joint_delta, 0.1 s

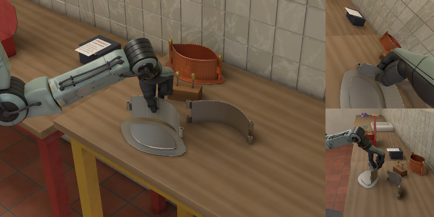R joints 14 3 106 32 -89 -56, 538 7 70, 2 -1 -100, 68 73 1, 0, tips 20 47 148, 31 63 150, 8 62 150, -14 52 67. Torso joints 768. Camera 45 -1173 928, 33 76 -56, 91 -42 -3

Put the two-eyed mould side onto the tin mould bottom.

R502498499501505496500t502520492i498492497m499489494r500500500
